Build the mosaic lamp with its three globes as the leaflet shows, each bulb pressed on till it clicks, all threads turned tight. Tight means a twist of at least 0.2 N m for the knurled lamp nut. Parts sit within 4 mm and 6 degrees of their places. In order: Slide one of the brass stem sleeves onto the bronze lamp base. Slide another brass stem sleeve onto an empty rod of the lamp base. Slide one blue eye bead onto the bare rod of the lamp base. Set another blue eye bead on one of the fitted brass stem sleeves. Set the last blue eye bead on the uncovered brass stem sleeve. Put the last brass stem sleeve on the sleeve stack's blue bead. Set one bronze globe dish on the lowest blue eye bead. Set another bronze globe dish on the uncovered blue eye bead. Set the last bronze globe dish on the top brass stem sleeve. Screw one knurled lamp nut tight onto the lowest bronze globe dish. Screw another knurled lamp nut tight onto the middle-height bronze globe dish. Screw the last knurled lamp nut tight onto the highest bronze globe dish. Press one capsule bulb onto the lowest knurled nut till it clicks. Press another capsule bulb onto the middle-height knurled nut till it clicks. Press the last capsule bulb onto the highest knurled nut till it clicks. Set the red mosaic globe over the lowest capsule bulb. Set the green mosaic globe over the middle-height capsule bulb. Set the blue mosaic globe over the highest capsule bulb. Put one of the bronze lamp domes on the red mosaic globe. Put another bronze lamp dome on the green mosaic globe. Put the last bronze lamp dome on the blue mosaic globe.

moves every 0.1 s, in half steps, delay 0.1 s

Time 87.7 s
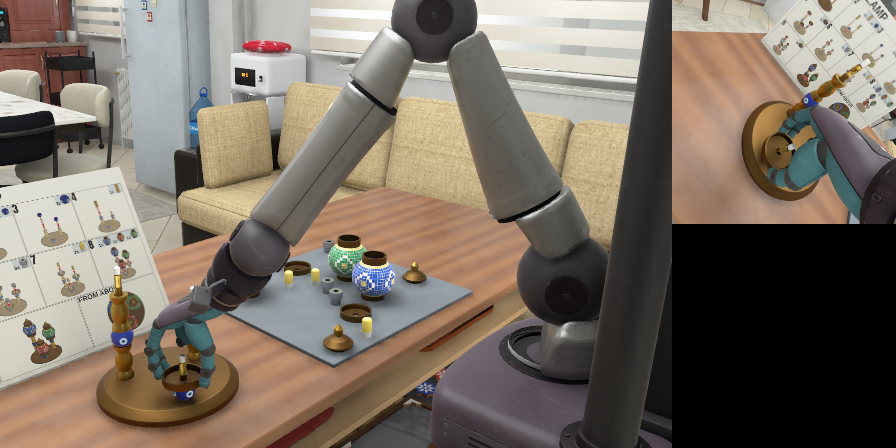C518 R449626461498600501406498534053t515513624i524581626m506581625r490542556l478542551e529504457

R503498500t500497500i500503500m500503500
R503488500t500495500i500505500m500505500
R503472500t500498500i500502500m500502500r500499502l500499501
R501440501500502500500t500495500i500505500m500505500r500500503l500499503e542476496
R501408501r500499503l500499503e565468510
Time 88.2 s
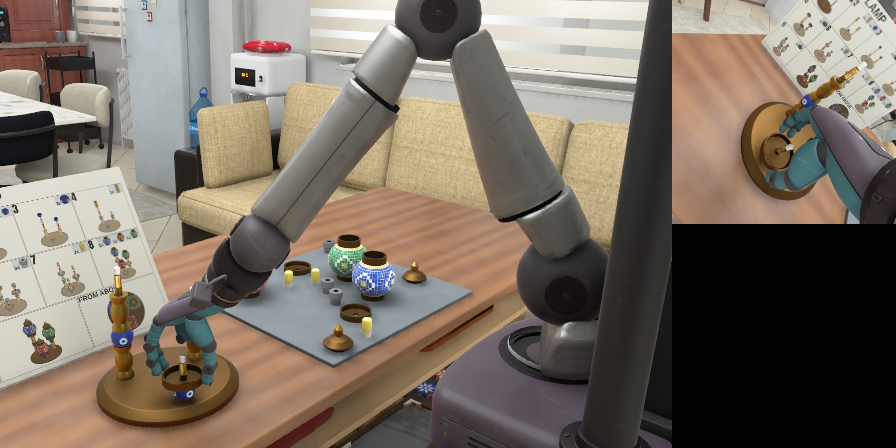C518 R449625461499600501406498533062t515508624i524585626m506585626r490542556l478541551e530503456

R501384501r500499507l501499505e582466524
R504372504e590468525
R510374521500500500500l500500502e590472522
R516386546500502500500r500500502l500500502
R524422579499504499500r500500502
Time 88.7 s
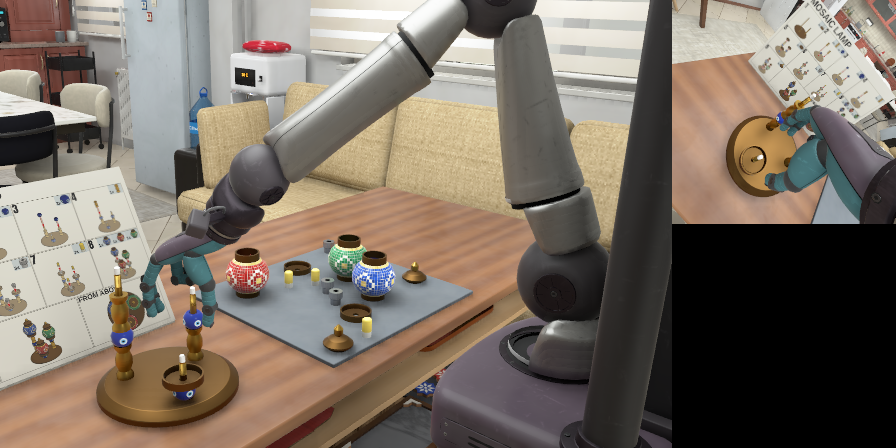C518 R449600463498600501406498535069t515505624i524589626m506589626r490541564l478540556e546497459

R529460606499506499500
R532492622499508499500l500500502
R533510630500508500500
R535520631500510500500
R536522632500510500500l501499501
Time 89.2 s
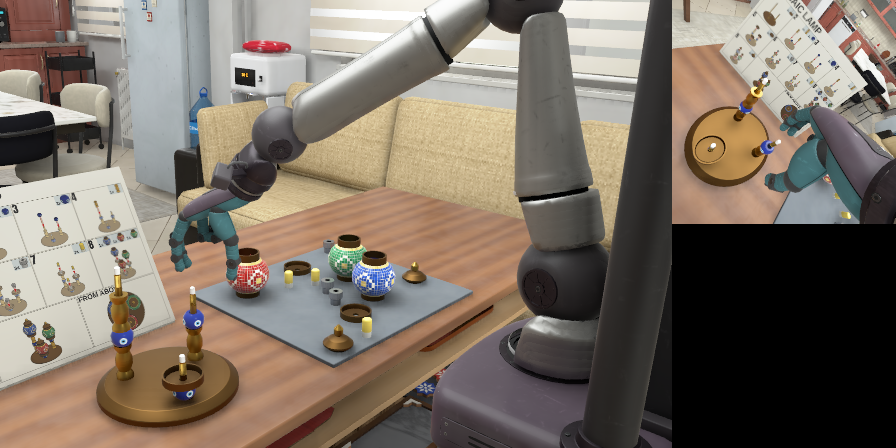C518 R455595486499600501408499539069t515505624i524589626m506589626r490541566l478540559e556495465

R536524632500512500500
R535522634500512500500
R535522634500512500500
R536524632500512500500e514530572
R535524631500512500500
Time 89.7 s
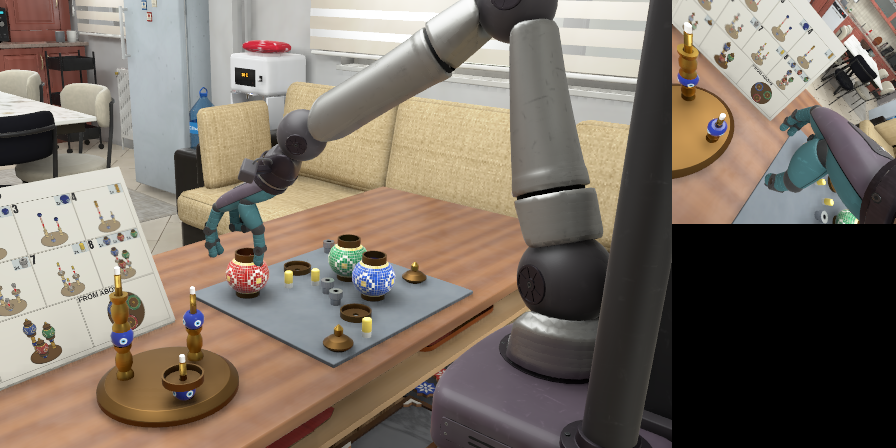C518 R461600513499600500411499546069t515505624i524589626m506589626r490541566l479539560e557499477

R535524631500512500500
R535522631500512500500
R535522631500512500500
R535522631500512500500
R535524631500512500500
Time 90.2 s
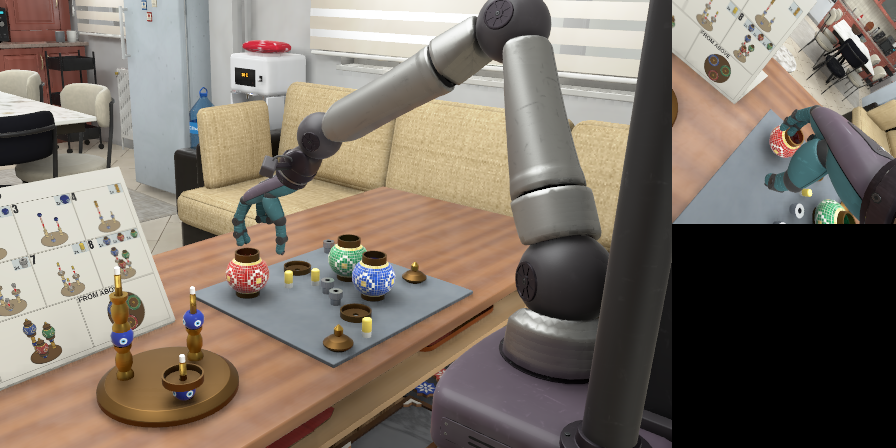C518 R468605541500600500416500554069t515505624i524589626m506589626r490541566l479539560e560507492

R535524631500512500500
R535524631500512500500e515560570
R535524631501510501500
R533526630501510501500
R532536625500508500500
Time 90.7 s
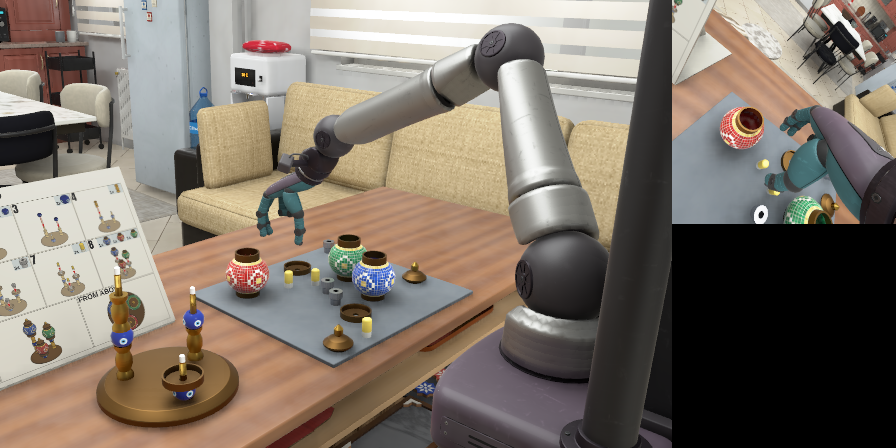C518 R475610568500600499420500560069t515505624i524589626m506589626r490541566l479539560e563518507

R530550615500508500500
R526574591501506499500
R518590562503506500500
R509584534
R503564514
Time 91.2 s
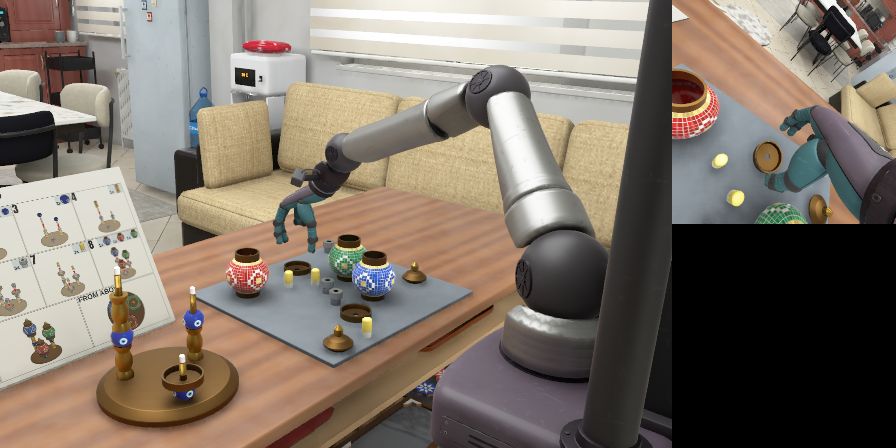C518 R480624588500600499423501564069t515505624i524589626m506589626r490541566l479539560e563534519

R501536504
R501518499
R501504499500500500500
hold
R501498499
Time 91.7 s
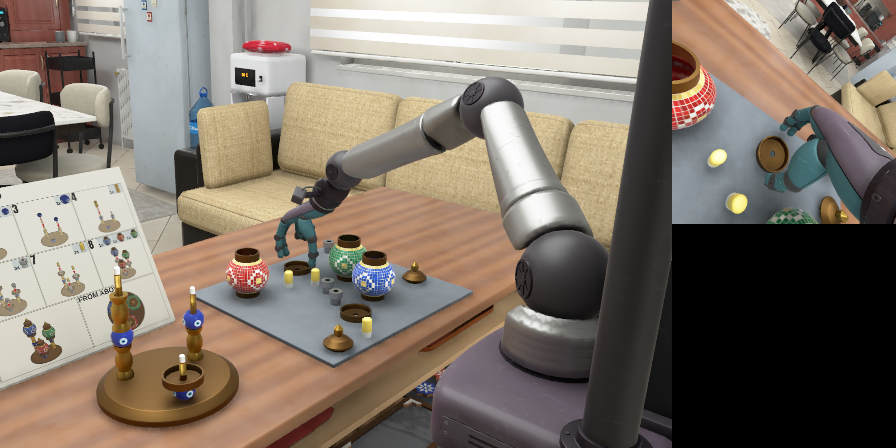C518 R480630590500600500424500564069t515505624i524589626m506589626r490541566l479539560e562539521

hold
R501504496
R503516494
R503526494t500505500i500496500m500495500
R501528496
R501522499m500495500
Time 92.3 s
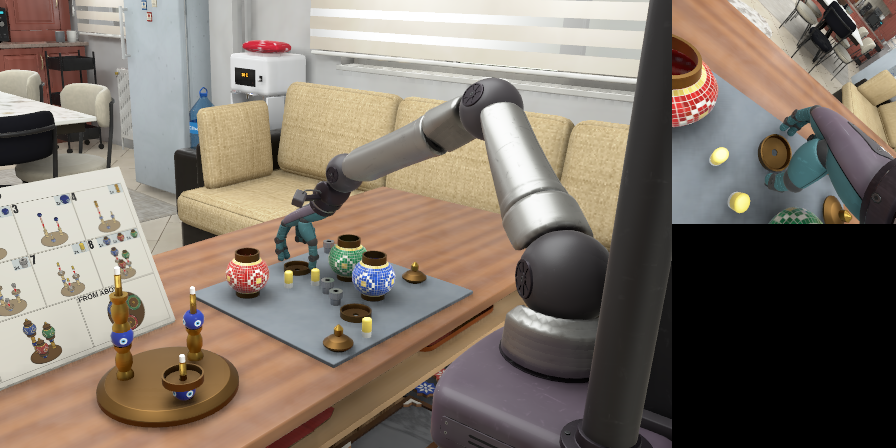C518 R480632589500600500424500564069t515505624i524589626m506589626r490541566l479539560e562540521

Rt500504500i500496500m500495500
R501504499t500504500i500496500m500499500
Rt500504500i500496500
Rt500504500i500495500
Rt500502500i500499500m500497500l500500499
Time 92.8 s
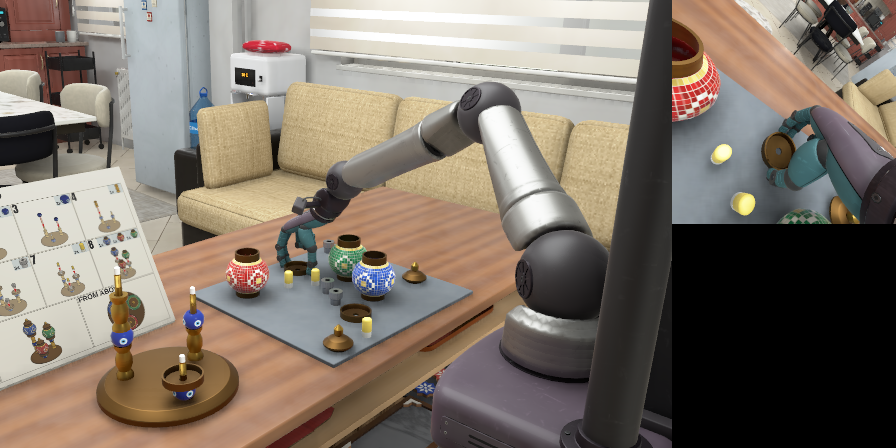C518 R480635589500600500424500565056t515512624i524582626m506584625r490541566l479539560e561541522

R501498499t500506499i499497499m500495499r500500498l500501498
R501488499t501511499i499495499m500493499r500500497l500500497
R501472499l501500497
R500438497t501512499i500493500m500493499r500500497l501500497e511474488
R500408494r500500497e514460480
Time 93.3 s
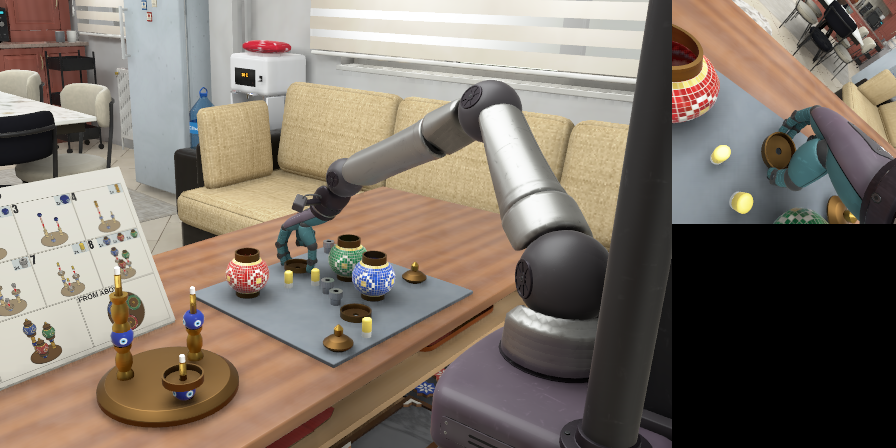C518 R480633589500600500424500564054t515513624i524581625m506581625r490540563l479539557e561540522

R494386480l500500498e514444469
R488382461r500500497l500500498e509432459
R479400430e502424449
R470424404r500501497l500501498
R463448383500498500500
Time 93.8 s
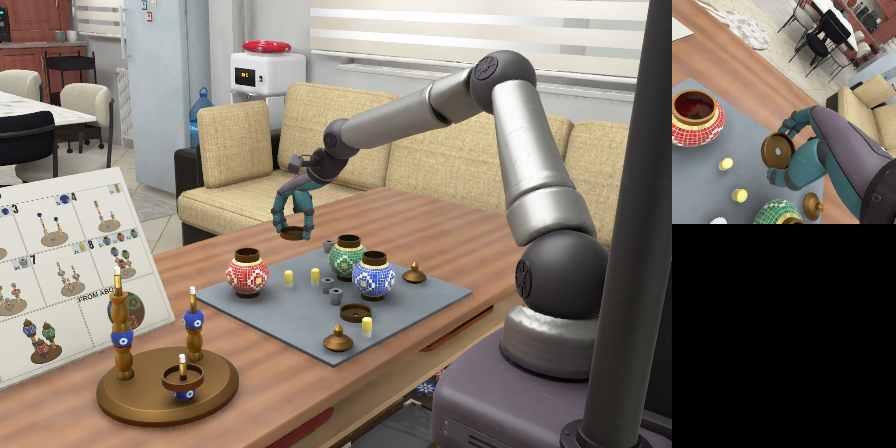C518 R478612582500600500424500565053t515513624i524581626m506581625r490540559l479539554e564528515

R461466376
R459474372500498500500r499501498l500501499
R459478372499498499500
R458478371499496499500
R459480372
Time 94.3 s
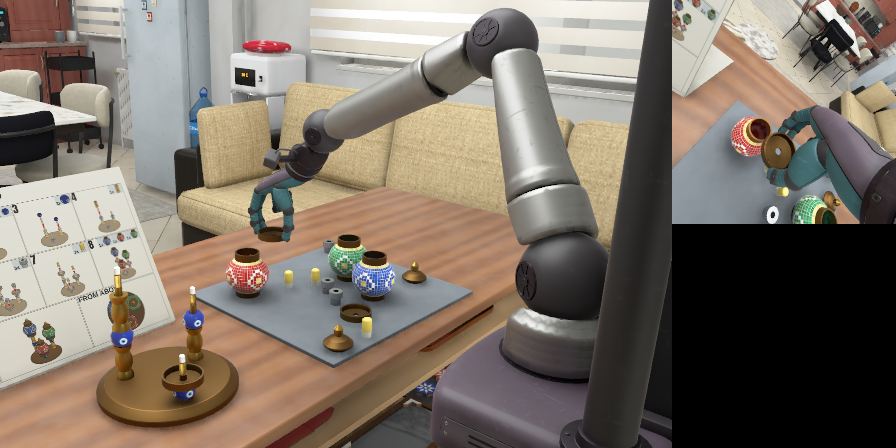C518 R470606559500600500423500564053t515513624i524581626m506581625r490542557l478541552e559513500

R461480371r500501499l500501499
R459480372500498500500e473462427
R459478372
R459480372500496500500
R459478372
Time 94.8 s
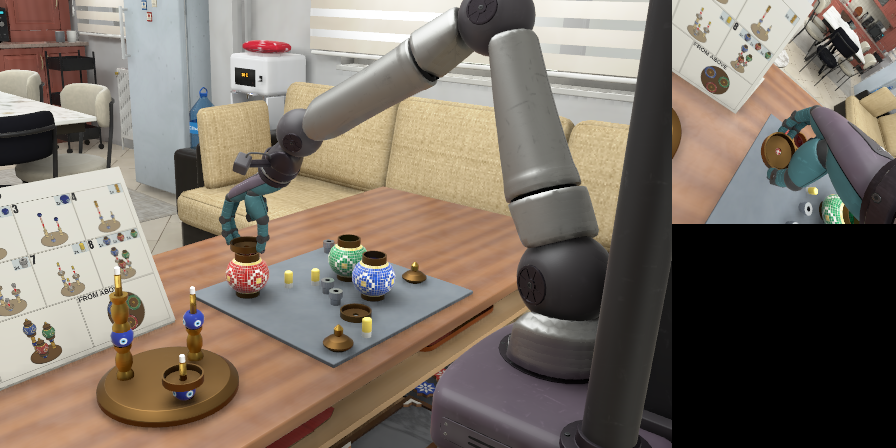C518 R461601530500600500422500562053t515513624i524581626m506581625r490543556l478542551e553504484

R461480371
R461478371500498500500
R459480372
R461484376500498500500
R465492386
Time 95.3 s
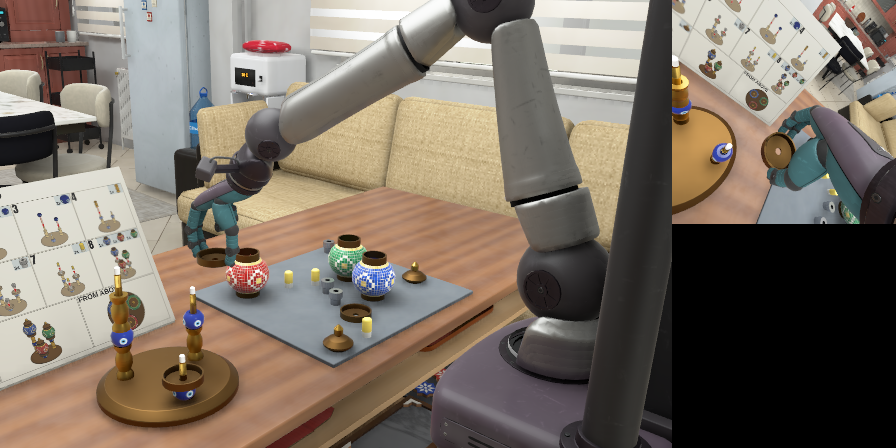C518 R452597503500600500421500561053t515513624i524581626m506581625r490543556l478542551e548499470

R473502413e481498476
R485512444
R492512470
hold
hold
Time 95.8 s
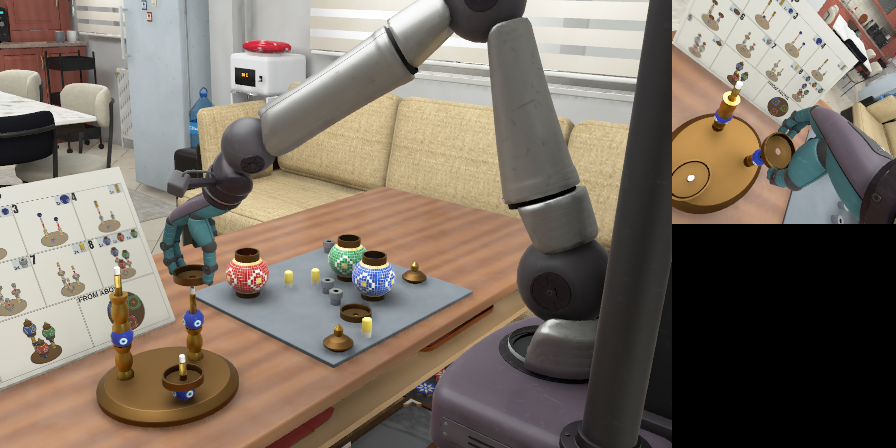C518 R447599489500600500420500560053t515513624i524581626m506581625r490543556l478542551e545498464

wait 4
R504498501
hold
hold
hold
R501502504
R501508504
R501514504
R501520501
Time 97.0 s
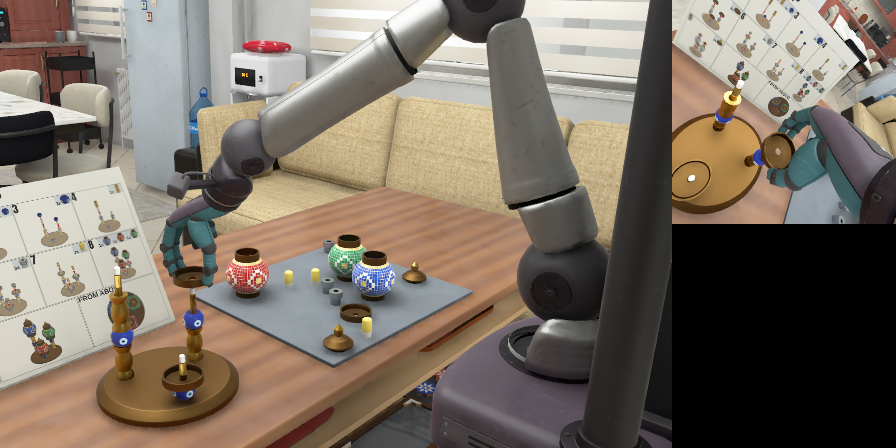C518 R447599489500600500420500560053t515513624i524581626m506581625r490543556l478542551e544499464

R501524501
R503530500
R503540500
R503548500
R503548500
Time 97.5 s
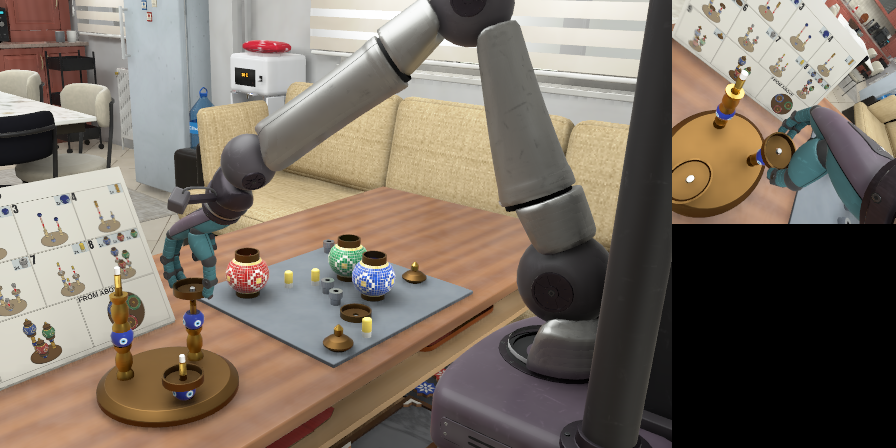C518 R447605489500600500420500560053t515513624i524581626m506581625r490543556l478542551e541500465

R503536500
R503522500
hold
hold
hold
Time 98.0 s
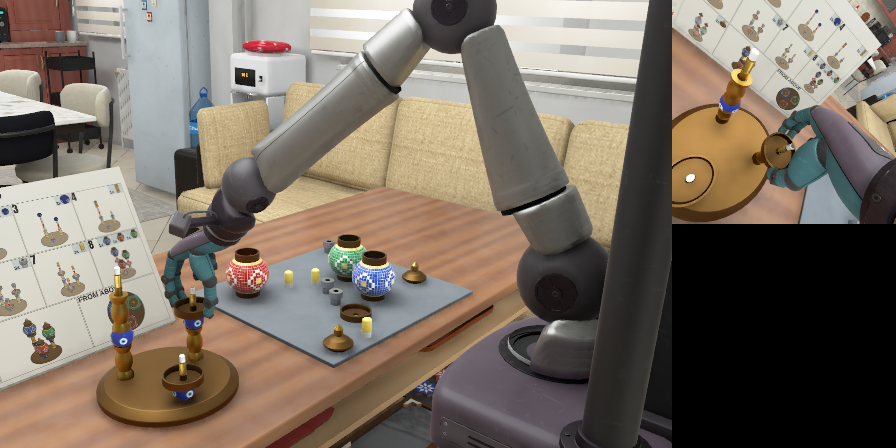C518 R447613489500600500420500560053t515513624i524581626m506581625r490543556l478542551e536502464

R503498500501498501500t501509499i499495499m500496499
Rt500503500i500498500m500499500
Rt500499500i500501500m500501500
Rt500497500i500503500m500503500
R503490500t500495500i500505500m500505500
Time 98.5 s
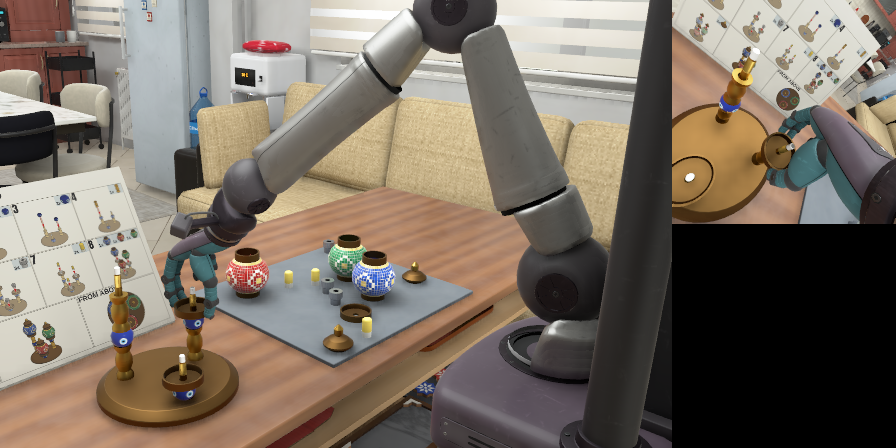C518 R447612489500600501420499560056t515511624i524582625m506582625r490543556l478542551e536502464

R506478503t500494500i500506500m500506500r500500503l500498504
R521466515t500496500i500504500m500504500r500499504l500499503
R544462532500494500500t500499500r500498507l501498506
R572478550500486500500r500499504l500500503
R590500565499476501500r500500504l500500503
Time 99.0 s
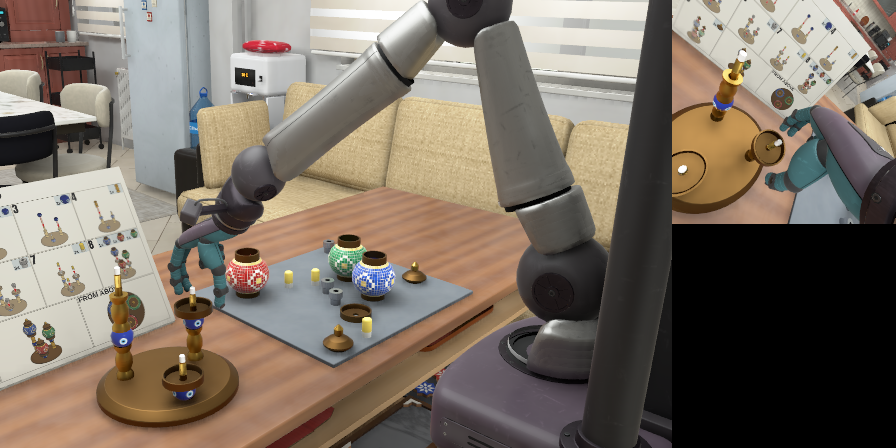C518 R450608491500600501419499559067t515506624i524588625m506588625r490541560l478540554e541500464

R595518569497468500500r500500502l500500502
R593524568499464499500r500500502e579508582
R587524565500464500500t500498500i500501500m500501500r500500502e588518593
R586524561501462501500r500500502l501500501e599530601
R585526562501462501500t500499500e614546612
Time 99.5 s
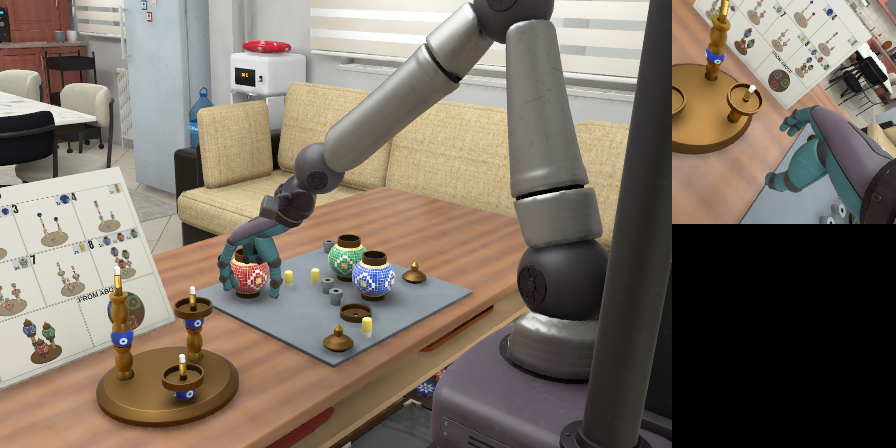C518 R469611506500600500408500538067t515506624i524588625m506588625r490541565l478540558e556499477

R590526565500458500500r500499501e634568623
R595526569499456501500l500499501e652590625
R599526573500454503500e663612616
R602526576500454503500
R603530577501454501500
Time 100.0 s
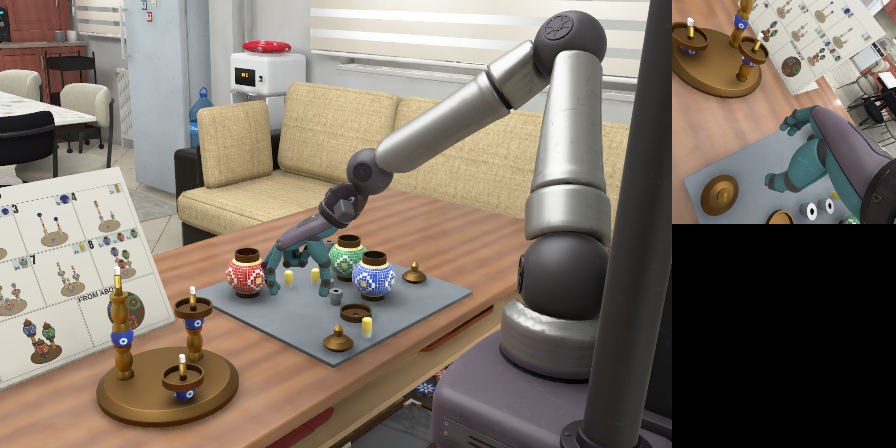C518 R488618519500600500400500509068t515505624i524588625m506589625r490540566l478539560e583513501

R605532576500456500500
R602540573500462500500
R592544563500470500500
R566546544500480500500
R537540525
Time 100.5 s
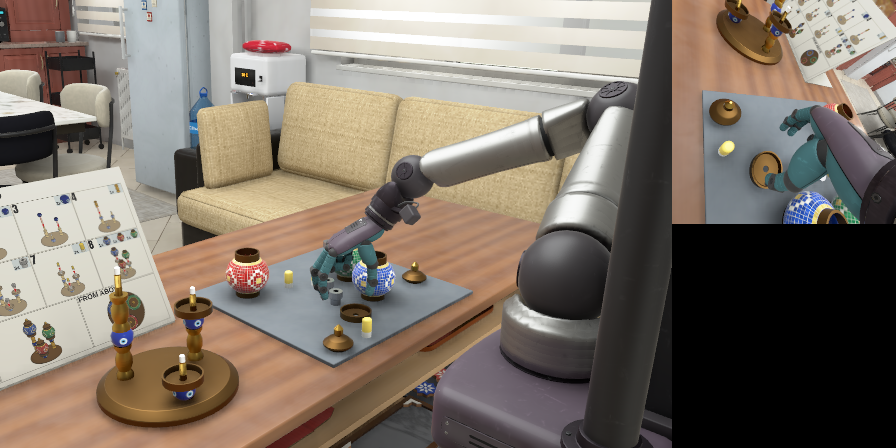C518 R506624534500600500401500483068t515505624i524588625m506589625r490540566l478539560e609539513

R516526510
R506514503
hold
hold
hold
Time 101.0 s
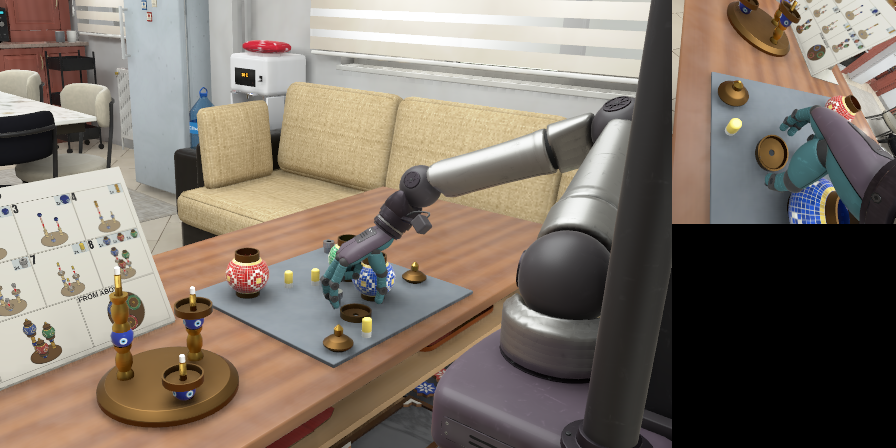C518 R511630537500600500402500479068t515505624i524588625m506589625r490540566l478539560e612545514

hold
hold
hold
R499498496
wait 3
R500500497
R501510496
R501522496t500505500i500495500m500495500
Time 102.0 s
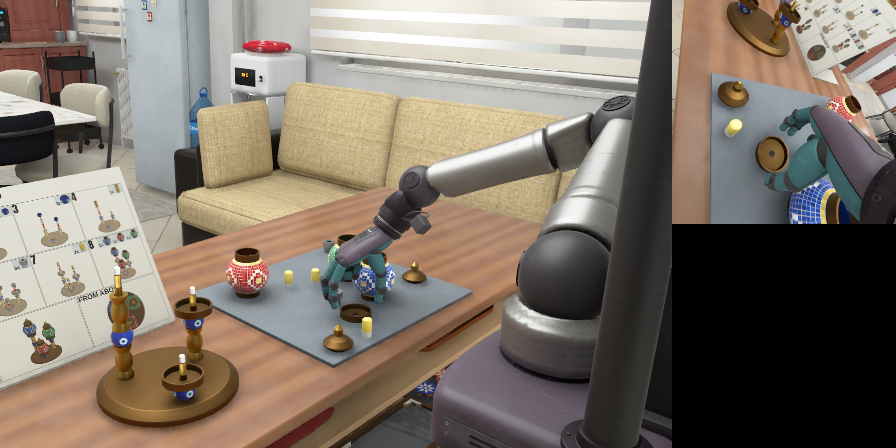C518 R511630537500600500402500479068t515505624i524588625m506589625r490540566l478539560e612544514

R503528497
R503528497t500505500i500495500m500495500
R501520499t500505500i500495500m500495500
Rt500504500i500495500m500495500
Rt500504500i500495500m501500500
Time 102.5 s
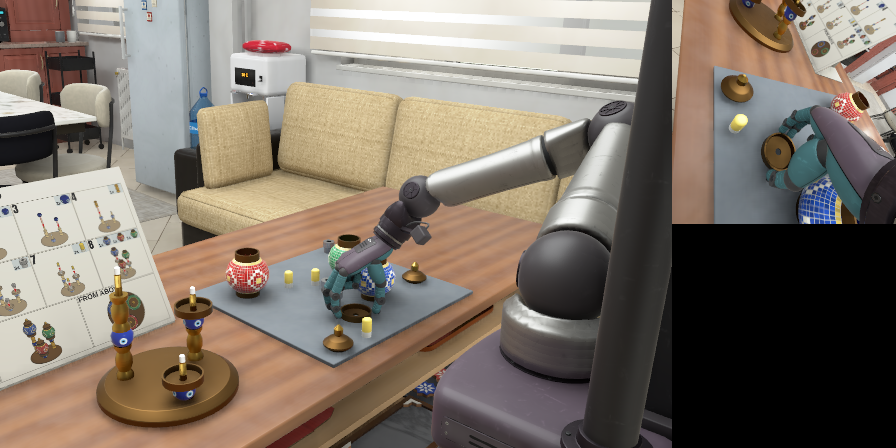C518 R511635536500600500402500479057t515511624i524583625m506583625r490540566l478539560e612547516

R501500499t500502500i499499500m500499500
Rt500507500i499498500m500497500r500500498l501500499
Rt501511499i499495499m500494499r500500497l501500497
R501492499t501512499
R501482499t501512499i500493500m500493499r500500497l501500497
R497456494r500500497l501501497
R491422492i499493500
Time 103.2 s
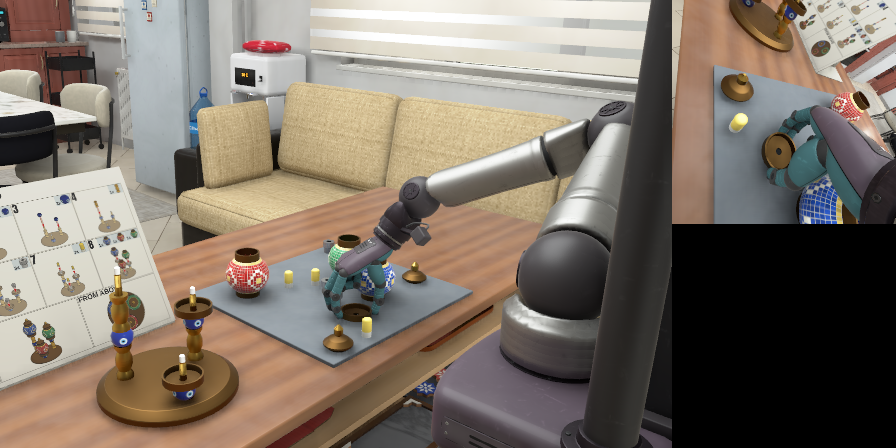C518 R511634537500600500402500479053t515513624i524581625m506581625r490540563l479539557e612546515

R476402479r500500497l500500498e494450477
R454396464l500500498
R431408448r500501497l500500498
R413426435
R404440427
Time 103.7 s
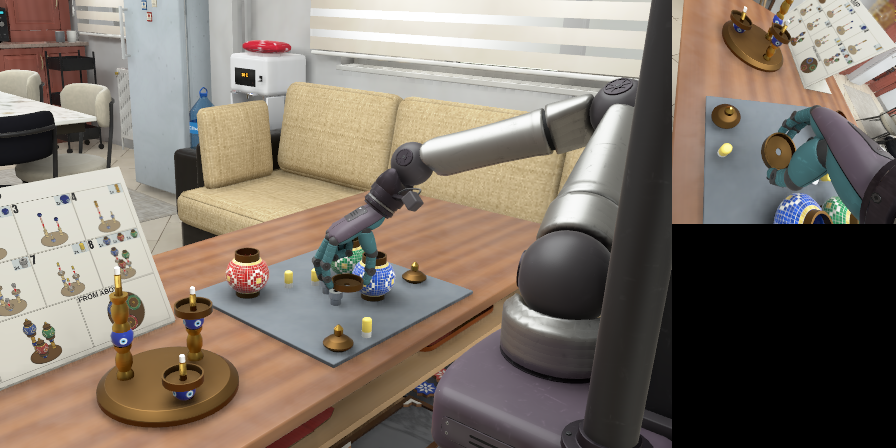C518 R505617532500600500402500479053t515512624i524580626m506581625r490540559l479540553e609536512

R398448424t500512499r500501498l500501499
R397452423
R395454421
R397454423r499501499l500501499e411458489
R398452421e409462485
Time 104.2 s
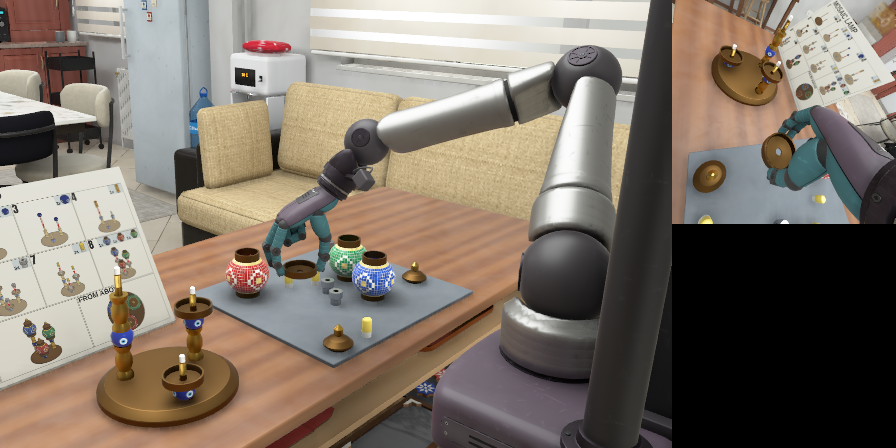C518 R484606517500600500402500478053t515512624i524580626m506581625r490541557l479541552e592524510

R398452421e408466480
R395452421e406468476
R397454423500502500500e405472475
R397452423
R398452421
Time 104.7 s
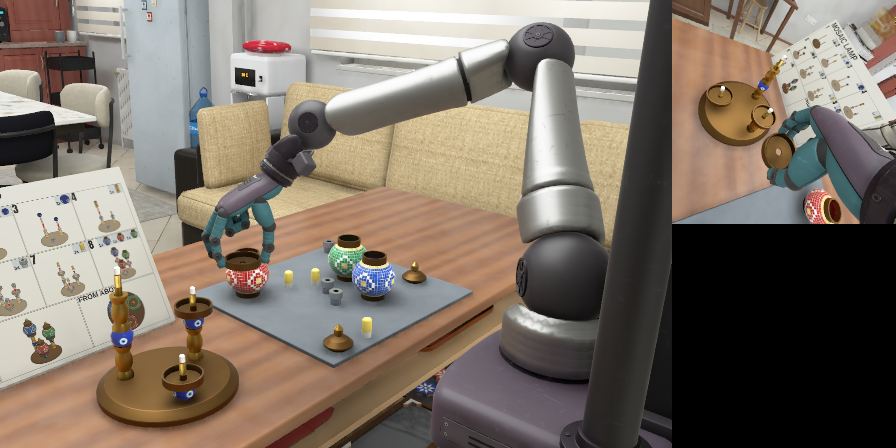C518 R462597501500600500402500479053t515512624i524580626m506581625r490542556l478542551e572517506

R397452423
R397454423
R397452423
R400458423
R402464425
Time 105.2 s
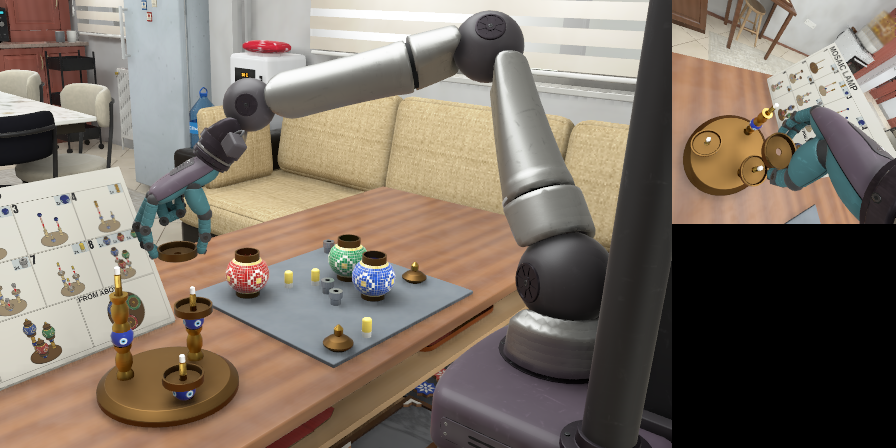C518 R440587485501600500402501479053t515512624i524580626m506581625r490542556l478542551e552514499

R418480438
R444500457e443516484
R470512477e467514496
Re484510502
hold
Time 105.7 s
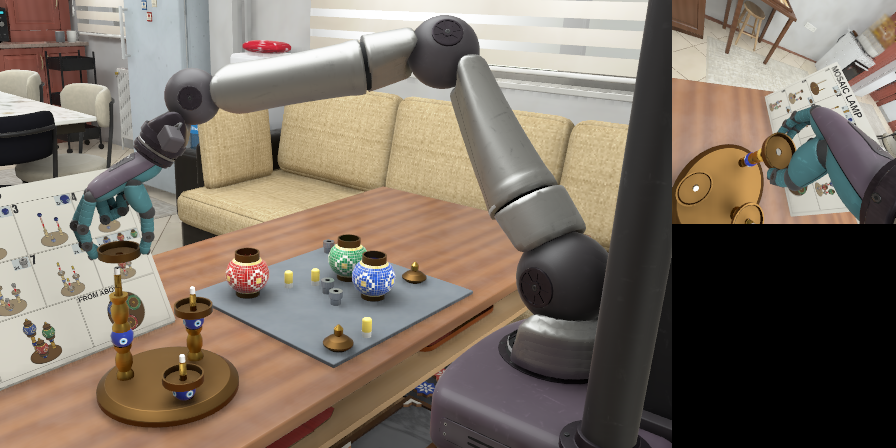C518 R425584473501600500402501479053t515512624i524580626m506581625r490542556l478542551e537516494

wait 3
R503498500
R504498501
hold
R506498503
hold
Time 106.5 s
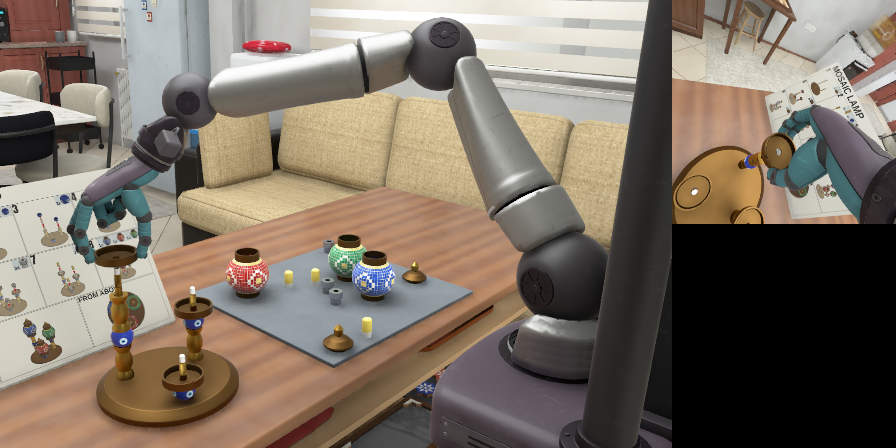C518 R424585473500600500402500479053t515512624i524580626m506581625r490542556l478542551e537517494

hold
hold
R501500499500500503500
R500506500499500504500
R500512500
R501518501
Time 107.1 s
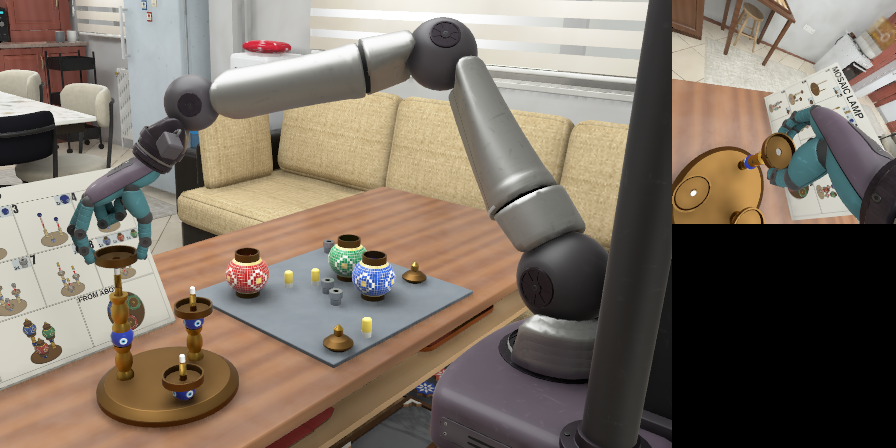C518 R424586473499600500402499479053t515512624i524580626m506581625r490542556l478542551e537517494

R503524500
R503530500
R503542500
R503550500
R503546500
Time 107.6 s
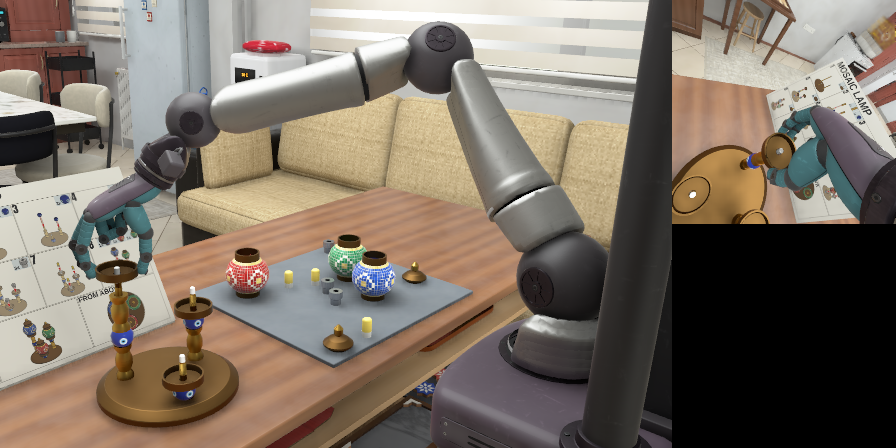C518 R424593473499600499402499479053t515512624i524580626m506581625r490542556l478542551e536518495

R503534500
R503520500
hold
hold
hold
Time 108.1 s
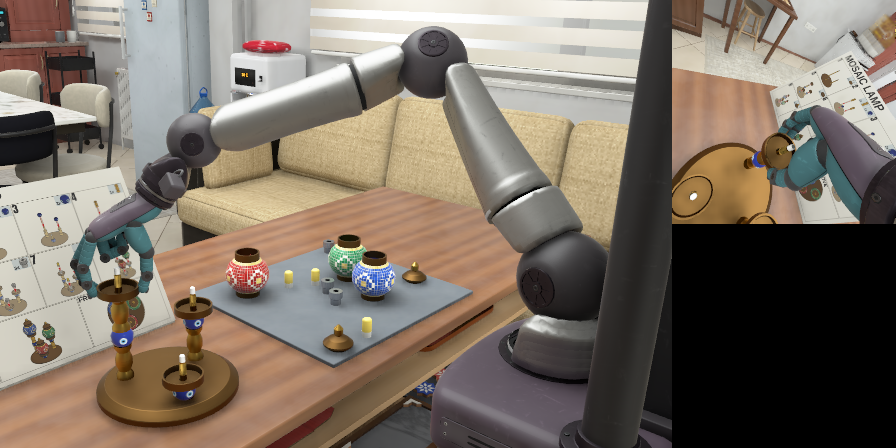C518 R424599473499600499402499479053t515512624i524580626m506581625r490542556l478542551e534520496

hold
Rt501506500i500497500m500497500
Rt501500500i500499500m500499500
Rt500498500i500502500m500502500
Rt500496500i500504500m500504500
R503490500t500495500i500507500m500507500r500499502l500499501
R503476500t500506500i500495500m500495500r500498510l501497509
R503446503t500503500i500499500m500498500
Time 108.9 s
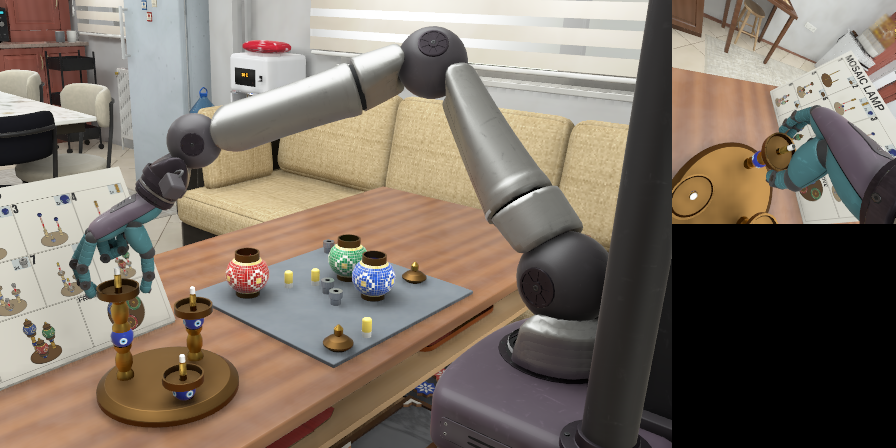C518 R424599473499600499402499479059t515509625i524583626m506584626r490542556l478542551e534520496

R509420508t500508499i499496499m500495499r500500506l501499505
R529416531t500504500i500495500m500494500r500500502l500500502e543484511
R551432557500498500500t500504500i500495500m500495500e561490526
R569470581500494500500t500503500i500495500m500495500r500500501l500500501
R578504592500492500500t500504500i500495500m500495500
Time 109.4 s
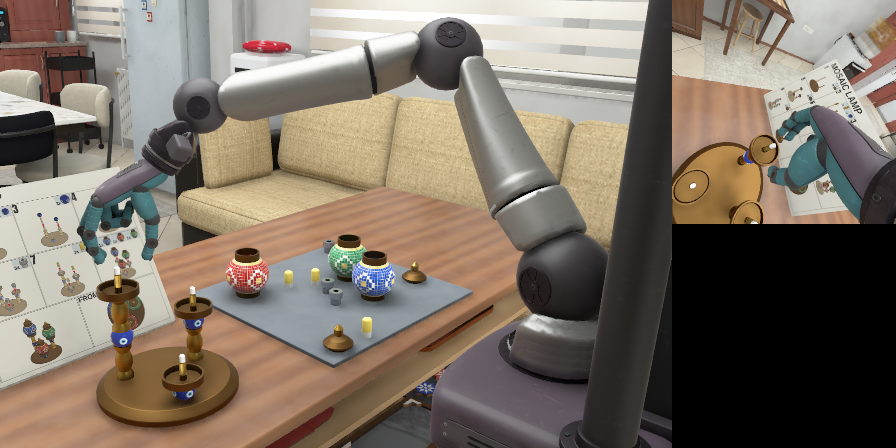C518 R427586477499600500402499479047t515516624i524578626m506577626r490540566l479539559e541516496

R582530596499492499500t500504500m500496500
R582542596500492500500t500501500i500499500m500499500
R584546597500490500500t500506499i500496499m500497499r500500499l500501499
R582546596500490500500t500501500i500498500m500499500r501500500
R584548597499490499500t500505499i500496499m500497499r500500499e572552555
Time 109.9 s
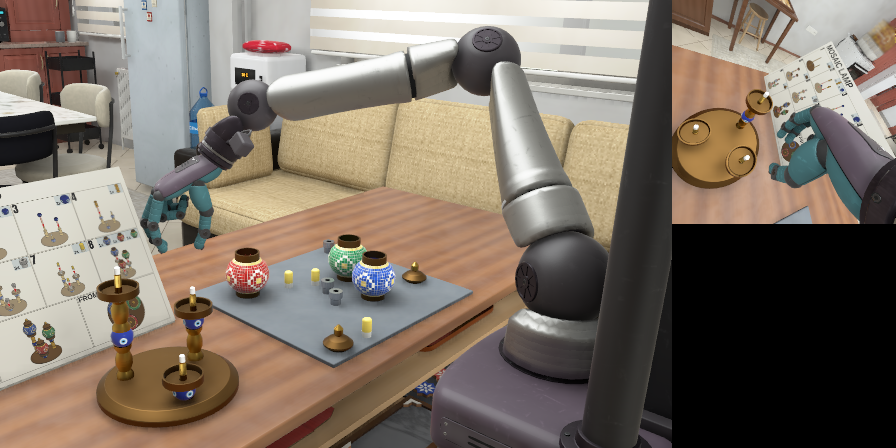C518 R443590497498600500404498474038t515520624i524573625m506573625r490540566l478539560e557520507

R582548596500490500500t500499500i500502500m500501500r500500501l501500501e569556552
R584548597501488499500i500502500
R582546596501488499500
R584546597501488499500
R582546596500488500500
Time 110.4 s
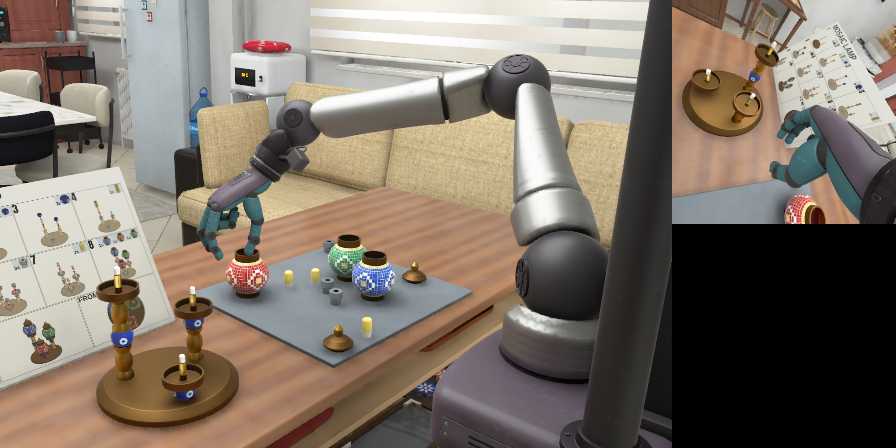C518 R459599515499600500406499467036t515522624i524572625m506572625r490540566l479539560e571531517

R582548596500490500500
R582548596500490500500e551562527
R582548596501490499500e547560523
R582548596501490499500e540562522
R582548596501490499500
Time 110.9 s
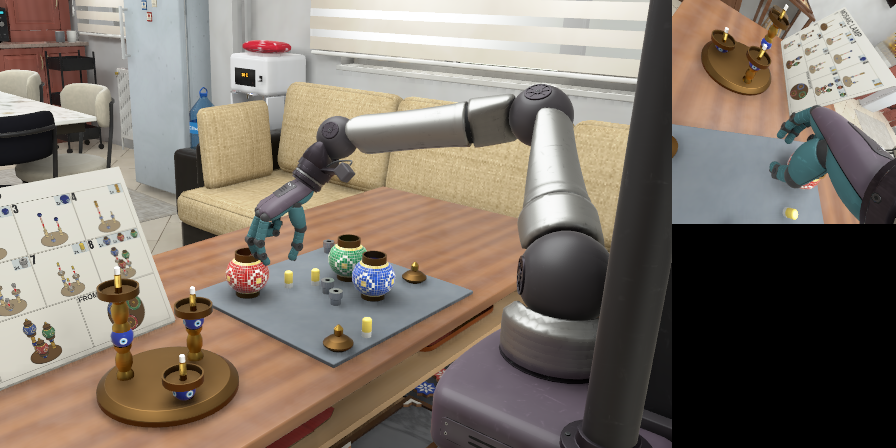C518 R477610538499600500409499459036t515521624i524573625m506573625r490540567l479539560e583543523

R581548595500492500500
R579550590500494500500
R571550582500494500500
R553548560
R533540538
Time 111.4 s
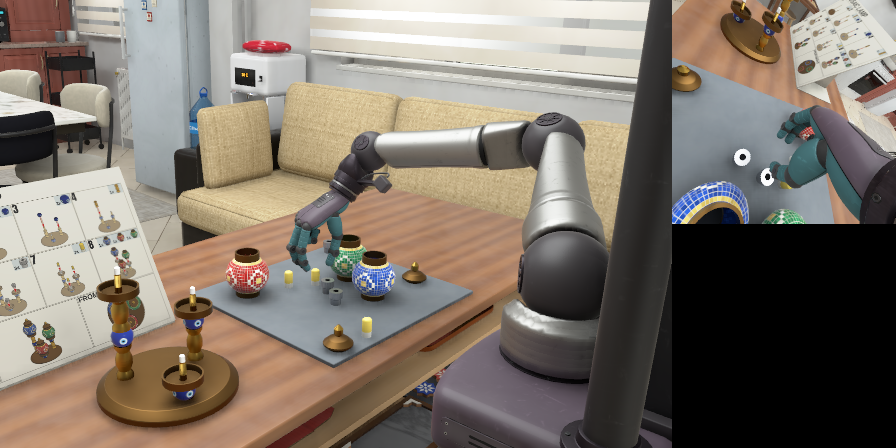C518 R493621558499600500411499454036t515521624i524573625m506573625r490540567l479539560e589554526

R517526517
R506512506501500499500
hold
hold
hold
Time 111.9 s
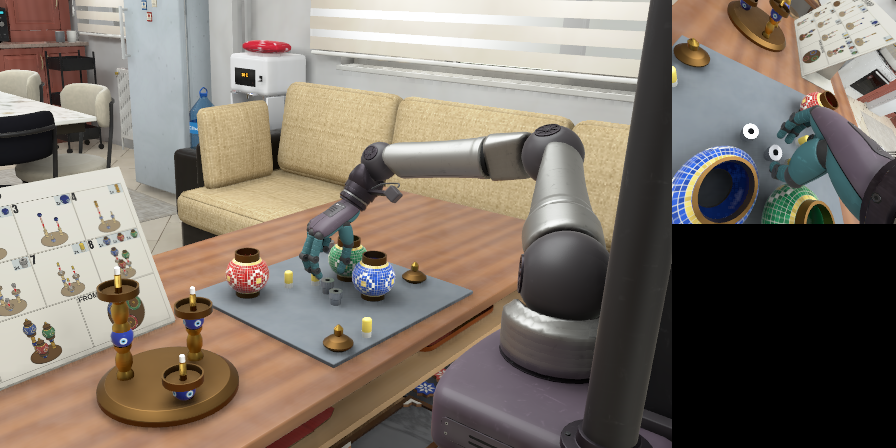C518 R498626563499600500412499453036t515521624i524573625m506573625r490540567l479539560e590558527

hold
hold
hold
R499498496
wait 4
R500510497
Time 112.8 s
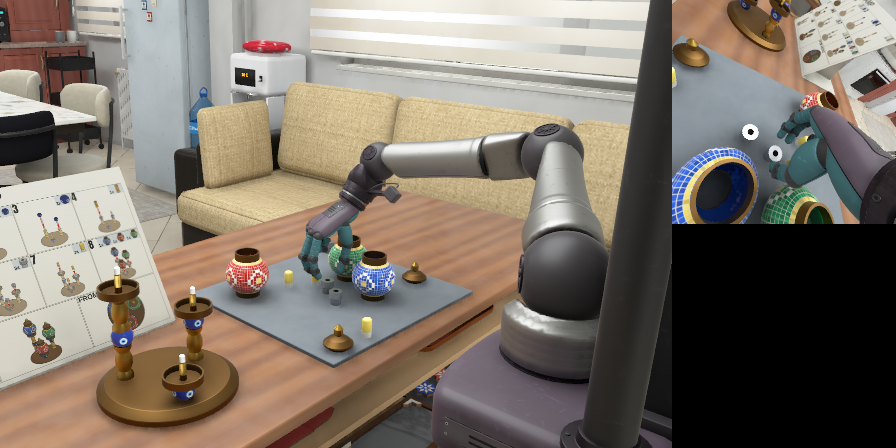C518 R497626563500600500412500453036t515521624i524573625m506573625r490540567l479539560e590558527

R501522499t500504500i500496500m500496500
R501530499
R500528500i500496500m500496500
R499518499t500503500i500496500m500496500
Ri500496500m500496500
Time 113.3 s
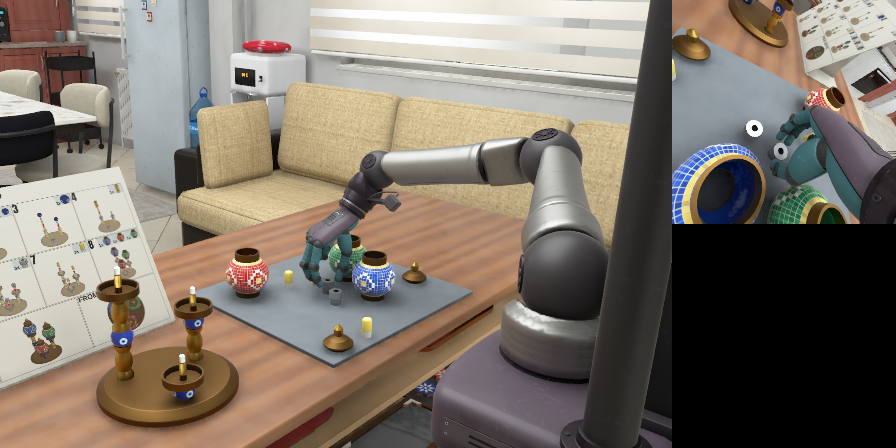C518 R497631563500600500412500453028t515525624i524569625m506568625r490540567l479539560e589560528

R500502497t500503500i500496500m500496500
Rt500503500i500496500m500496500e500508503
Rt500503500i500496500m500496500
Rt500498500i500495500m500501500
Ri500497500m500501500
